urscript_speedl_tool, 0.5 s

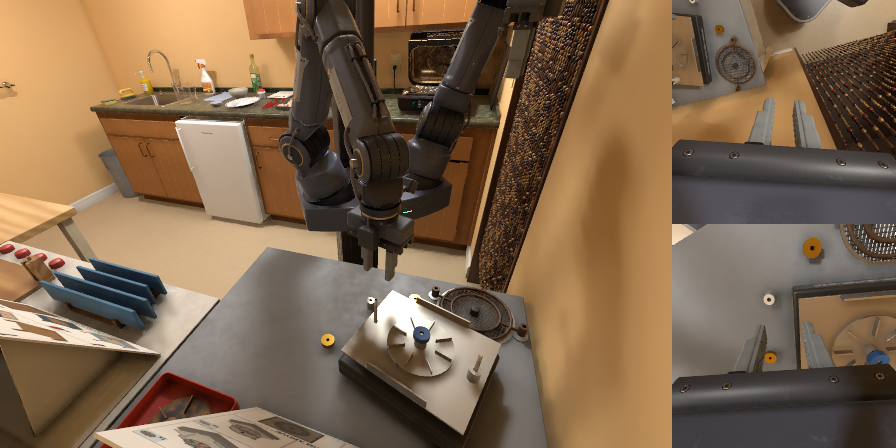R 58 406 442, 0 100 -1, 78 -1 -63, 38. L 316 97 609, 0 100 0, 63 0 77, 20. Base. Camera 539, -3 56 83, 100 6 0

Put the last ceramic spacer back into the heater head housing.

speedl(in_tool([0.013, -0.037, 0.027, 0.00, 0.00, 0.00]), a=5) # right
rq_move(167) # right
speedl(in_tool([0.000, 0.000, 0.000, 0.00, 0.00, 0.00]), a=5) # left
rq_move(210) # left
set_base([0.000, 0.000, 0.000])
